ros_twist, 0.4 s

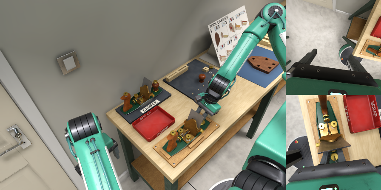R 425 19 84, 17 34 -93, 98 -11 14, 24. L 463 528 259, 0 0 -100, 0 -100 0, 110. Base. Camera 90 627 894, 56 -46 -69, -69 -72 -9

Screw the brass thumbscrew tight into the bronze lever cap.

right_twist: {linear: {x: 0.002, y: 0.001, z: 0.000}, angular: {x: 0.08, y: 1.12, z: 0.45}}
right_gripper: {position: 0.000}
left_twist: {linear: {x: 0.001, y: -0.001, z: 0.000}, angular: {x: 0.00, y: 0.00, z: 0.00}}
left_gripper: {position: 0.110}
cmd_vel: {linear: {x: 0.000, y: 0.000}, angular: {z: 0.000}}
